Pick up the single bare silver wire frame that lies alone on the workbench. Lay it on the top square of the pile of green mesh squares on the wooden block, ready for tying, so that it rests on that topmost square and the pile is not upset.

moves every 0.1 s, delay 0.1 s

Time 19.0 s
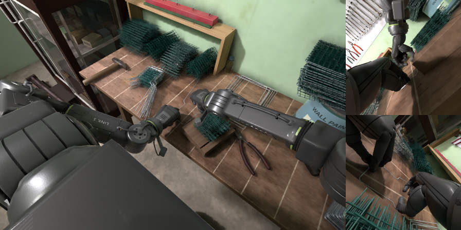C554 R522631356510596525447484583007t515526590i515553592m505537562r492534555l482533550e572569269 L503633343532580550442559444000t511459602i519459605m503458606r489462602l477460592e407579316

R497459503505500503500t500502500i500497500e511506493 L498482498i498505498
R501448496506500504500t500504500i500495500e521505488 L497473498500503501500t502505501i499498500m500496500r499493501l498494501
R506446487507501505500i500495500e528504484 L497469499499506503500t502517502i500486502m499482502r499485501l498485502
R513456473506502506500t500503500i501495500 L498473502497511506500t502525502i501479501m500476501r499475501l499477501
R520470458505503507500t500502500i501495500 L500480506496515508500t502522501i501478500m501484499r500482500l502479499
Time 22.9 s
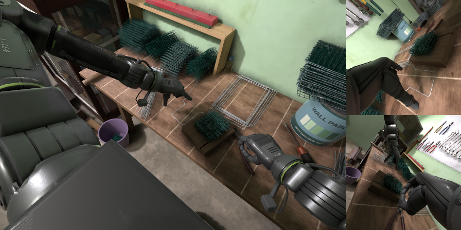C554 R547611300486591538468460586000t514533590i516542591m506537557r492534551l482534546e612581209 L503619352523596513404524490059t512510603i513414605m505464562r492467556l482467550e415537329

hold
hold
Le495505498
Le494510497
Le490516495
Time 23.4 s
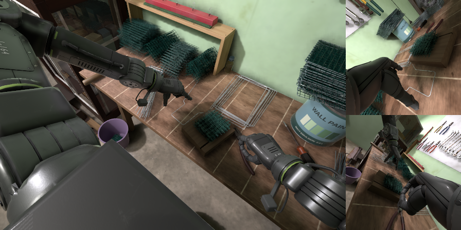C554 R547611300486591538468460586000t514533590i516542591m506537557r492534551l482534546e612581209 L503619352523596513404524490059t512510603i513414605m505464562r492467556l482467550e413539328

Le485527491
L499499499e483535488
Le484537488
Le488530491
L500499498
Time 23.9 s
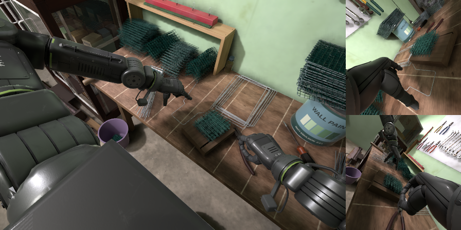C554 R547611300486591538468460586000t514533590i516542591m506537557r492534551l482534546e612581209 L503619352523596513404524490059t512510603i513414605m505464562r492467556l482467550e408548325

Le497510497
Le499504499
Le500502500
Le500501500
Lt500499500i499502500e500502500
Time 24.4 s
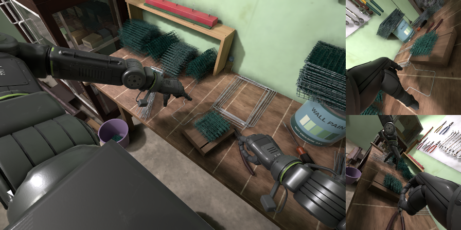C554 R547611300486591538468460586000t514533590i516542591m506537557r492534551l482534546e612581209 L503620352523596513404524490059t512510603i513414605m505464562r492467556l482467550e407553323

L500500499500502501500t500493501i500507497e498507498
L500500500500504501500t500490499i500512491e498513498
Re501502500 L501501501500506502500t500488494i500510490e502511501
L502501502500508502500t500487488i500509488
L502502503500510503500t500490488i501509493
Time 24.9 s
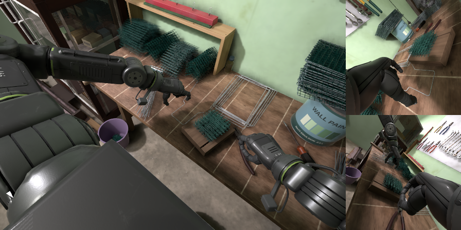C554 R547610300486591538468460586000t514533590i516542591m506537557r492534551l482534546e612580209 L503619352522597512403523493040t513498601i513428597m505464562r492467556l482467550e406555323

L504503504499512503500t501489492i501510496
L505503504499514503500t501490496i501509499
L505503503499514503500t501490499i501511500
L504503504499515503500t501490499i501505500
L504504504499515504500t501492500i501505500
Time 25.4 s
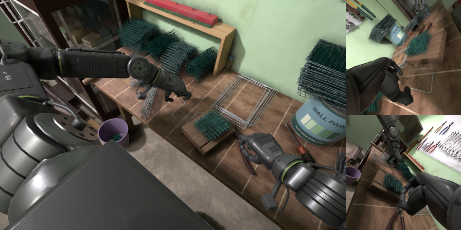C554 R547610300486591538468460586000t514533590i516542591m506537557r492534551l482534546e612580209 L505620354521598508402520507019t514484591i514441592m505464562r492467556l482467550e409560325

L504504505499515504500i500503500
L505505505499515504500t500501500i500503499
L505505505499515504500t500498498i502510496m500500499r500500498l500500499
L505506505499516504500t500501500i500501500m500500501r500500499l500501500
L504506505499516504500t500497498i500503499m500499500
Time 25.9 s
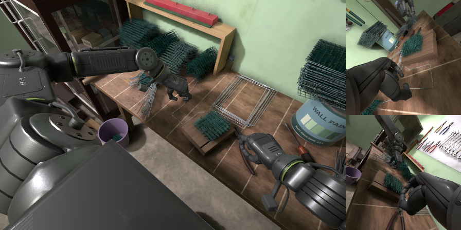C554 R547610300486591538468460586000t514533590i516542591m506537557r492534551l482534546e612580209 L506623356516599502405515529007t514476590i516450590m505464562r492467555l482467550e416569328

L504506505500516504500t500499501i499496502m500500501
L504506505500515504500
Rt501502499 L504507504500514504500l500499500e522511509
L504507504499513504500e522508509
L504507504499513504500i500499500
